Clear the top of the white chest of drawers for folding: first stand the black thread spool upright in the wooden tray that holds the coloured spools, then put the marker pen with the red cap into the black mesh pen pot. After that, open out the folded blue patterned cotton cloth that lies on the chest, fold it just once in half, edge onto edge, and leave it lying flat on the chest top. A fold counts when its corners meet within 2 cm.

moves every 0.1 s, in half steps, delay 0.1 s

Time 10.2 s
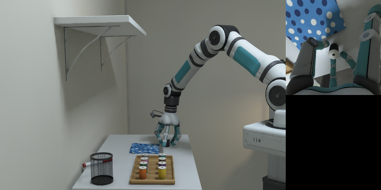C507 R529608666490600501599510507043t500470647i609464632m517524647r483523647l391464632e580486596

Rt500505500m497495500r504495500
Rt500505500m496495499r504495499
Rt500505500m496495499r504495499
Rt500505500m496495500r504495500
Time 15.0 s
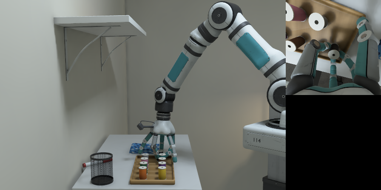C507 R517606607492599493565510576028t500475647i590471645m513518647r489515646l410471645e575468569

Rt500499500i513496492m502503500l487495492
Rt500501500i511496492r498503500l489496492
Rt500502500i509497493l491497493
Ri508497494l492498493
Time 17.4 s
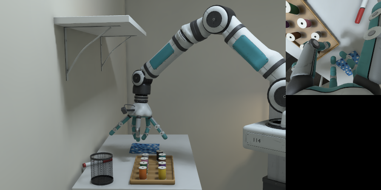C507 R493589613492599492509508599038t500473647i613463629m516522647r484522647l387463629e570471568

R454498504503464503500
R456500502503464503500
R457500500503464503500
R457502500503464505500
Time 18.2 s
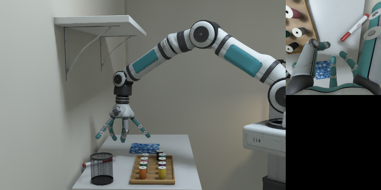C507 R473590613493599492456505590038t500473647i613463629m516522647r484522647l387463629e558484571

R463502493503464503500
R463502493503464503500
R465508492503466505500
R469516493501468504500
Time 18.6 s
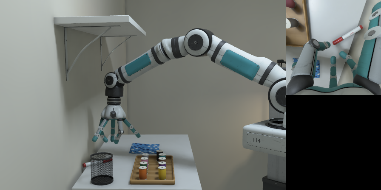C507 R465590612494599492434502575038t500473647i613463629m516522647r484522647l387463629e553491571

R479530495501476502500
R488548497502488500500
R497554497502496500500
R502548499
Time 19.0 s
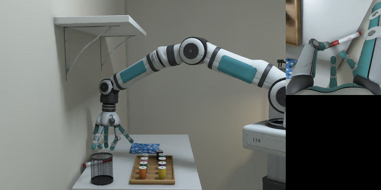C507 R460597611494599492424500565038t500473647i613463629m516522647r484522647l387463629e549498571

R502530499500500502500
hold
hold
hold
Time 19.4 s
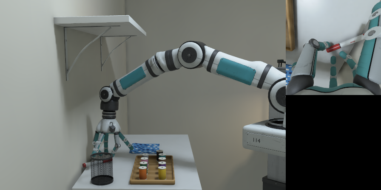C507 R460605611493599492423500564038t500473647i613463629m516522647r484522647l387463629e547502572

hold
hold
R504498501
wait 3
R499510504500496500500
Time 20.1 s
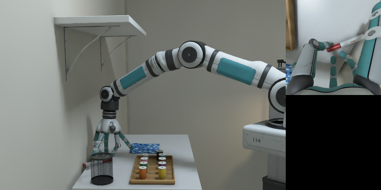C507 R460605611493599492423500564038t500473647i613463629m516522647r484522647l387463629e547501572

R496522507500492500500t500501500m499499500r501499500
R497530505500492500500
R498528501
R500526500500498500500
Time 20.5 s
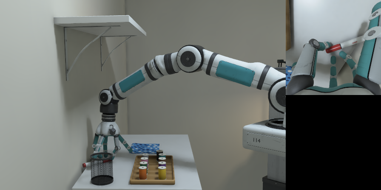C507 R460609612494599492421500561037t500474647i613463629m515521647r484521647l387463629e546506573

R502520500
R504516499
Rr499502501
Rr499503502
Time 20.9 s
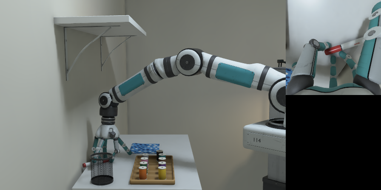C507 R459611613494599492420500560034t500474647i613463629m515521647r486519645l387463629e545508574

hold
R503516497t500501500m499498500r499502502
R503518497t500505500m497495499r501498501
R503522497
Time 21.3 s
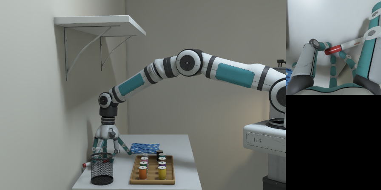C507 R459611613494599492420500560034t500474646i613463629m515520647r486519645l387463629e545509574

R503526497m497496500r502498501
R503530497t500504500m497497500r501498501
R503532497t500504500m497497500r501498501
Rm497496500
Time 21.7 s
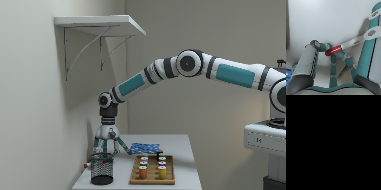C507 R459611613494599492420500560025t500478646i613463629m511516647r489516645l387463629e545510574

R500532498t500504501m497496500r501498502
Rm497496500
Rt500504500m497495499r501498501
Rt500499500m500499499r502497501
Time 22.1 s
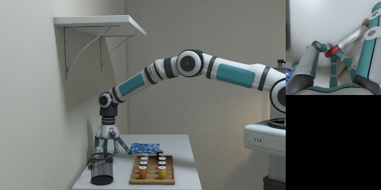C507 R460611612495599491420501560020t500480647i613463629m509513647r490514646l387463629e545510574

Rt500503498i499500501m498497498r500499500l501500501
Rt500506497i495502505m497495497r501498499l504501503
Ri494502505l506502505
Ri494502505l506502505
